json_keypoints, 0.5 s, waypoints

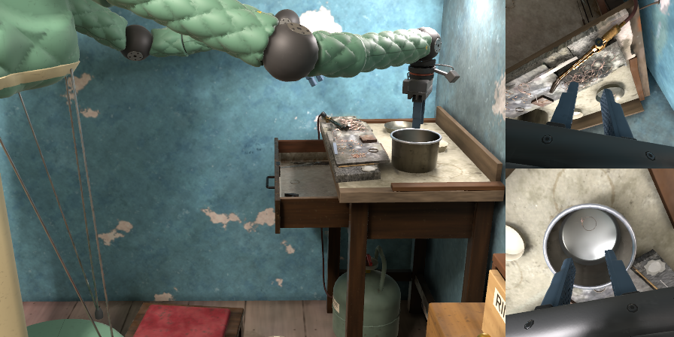R 853 -674 130, 0 0 -100, -92 -38 1, 39. L 936 -237 172, 27 -40 -88, 96 12 24, 30. Camera -527 -1505 575, 64 69 -34, 73 -68 -3
{"right": {"points": [853.5, -673.4, 249.6, 880.5, -662.6, 129.4, 825.6, -685.2, 129.7]}, "left": {"points": [904.3, -189.2, 277.8, 960.5, -233.9, 178.5, 912.2, -239.9, 166.5]}}

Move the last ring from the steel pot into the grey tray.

{"right": {"points": [856.8, -694.4, 145.0, 884.3, -682.6, 25.1, 829.3, -705.2, 25.0]}, "left": {"points": [904.9, -189.3, 277.3, 961.1, -233.9, 177.8, 912.8, -240.0, 165.9]}}
